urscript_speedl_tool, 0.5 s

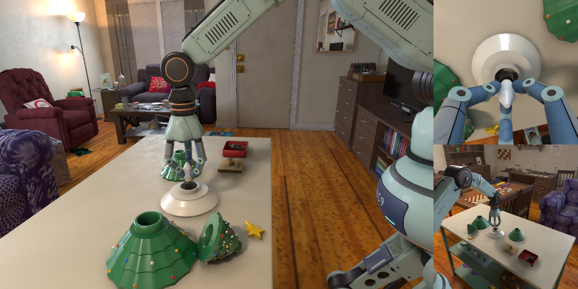R -83 287 604, 0 100 0, 87 0 50, 17, tips 0 -16 146, 16 9 145, -14 8 146. Base. Camera 1176, -1 34 94, 100 3 0

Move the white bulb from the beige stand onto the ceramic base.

speedl(in_tool([0.001, 0.002, -0.001, -0.01, 0.01, -0.26]), a=5)
rq_move(210)
set_thumb([0.000, -0.040, 0.015])
set_index([0.045, 0.029, 0.023])
set_middle([-0.048, 0.030, 0.026])
set_base([0.000, 0.000, 0.000])
